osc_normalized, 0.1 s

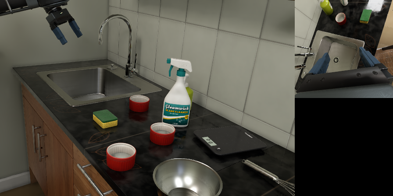R 608 -261 1123, 11 -57 -82, -98 7 -18, 93. Camera -457 -1036 1370, 87 32 -37, 37 -92 8

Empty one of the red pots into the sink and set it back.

[0.025, -0.116, -0.049, -0.005, 0.009, 0.019, -0.15]
